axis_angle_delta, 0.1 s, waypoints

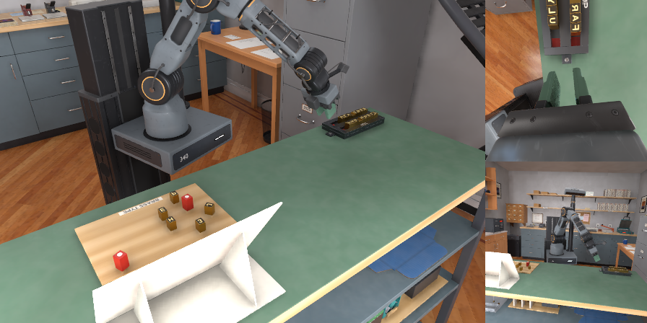R 499 263 958, 9 49 -87, 98 -17 0, 25. Base. Camera 975 -764 1442, -53 67 -51, 79 61 -2

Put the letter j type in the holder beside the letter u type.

position: -0.7 -9.3 -0.1; rotation: -0.02 0.04 1.00 5.1
base: 0.0 0.0 -0.1
